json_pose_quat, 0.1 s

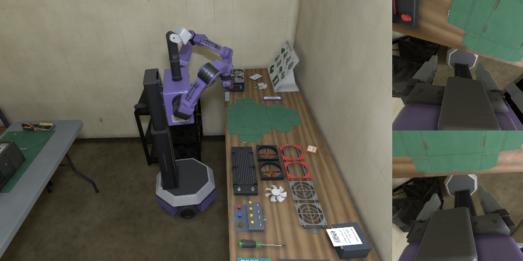R 359 -6 1002, 0 0 -100, 0 -100 0, 94. L 404 211 985, 0 -9 -100, 0 -100 9, 94. Base. Camera 123 -1572 1964, 1 78 -62, 99 -7 -8
{"right": {"position": [0.359, -0.006, 1.002], "rotation": [0.001, -1.000, 0.000, 0.000], "gripper": 0.094}, "left": {"position": [0.404, 0.211, 0.985], "rotation": [0.044, 0.999, -0.002, 0.000], "gripper": 0.094}, "base": [0.000, 0.000, 0.000]}

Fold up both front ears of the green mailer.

{"right": {"rotation": [0.000, -1.000, 0.000, 0.000]}, "left": {"position": [0.403, 0.213, 0.986], "rotation": [0.045, 0.999, -0.002, 0.000]}, "base": [-0.002, 0.000, -0.059]}
